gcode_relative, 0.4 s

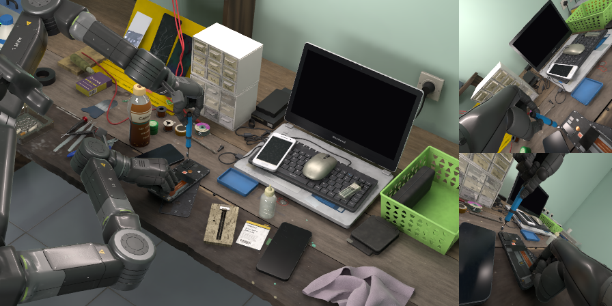R 472 230 18, 42 7 -91, 91 -2 42, 0, tips 21 44 80, 17 48 125, 6 43 74, -10 40 66, -22 38 60. L 537 351 139, 7 8 -99, -87 -48 -10, 3, tips 15 -34 124, 16 -58 125, 7 -45 62, -10 -43 56, -22 -42 51. Camera 329 -1141 1264, 16 76 -63, 99 -15 7

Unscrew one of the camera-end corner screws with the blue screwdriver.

T1 G91 G1 X0.0 Y-0.1 Z0.0
T2 G91 G1 X0.2 Y-1.2 Z0.0 A-0.3 B-0.1 C44.6 S0.0
